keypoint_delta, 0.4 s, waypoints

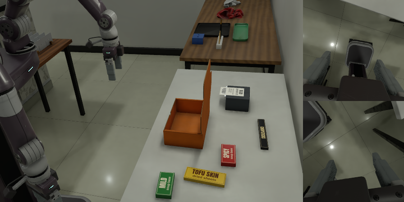R -379 752 623, 0 100 0, 81 -1 -59, 78. L -200 566 1145, 0 100 0, -16 0 -99, 94. Base. Camera 1666, -4 53 84, 100 8 0

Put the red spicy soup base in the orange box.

R499500500 L498499500501500500501501500 B521501510
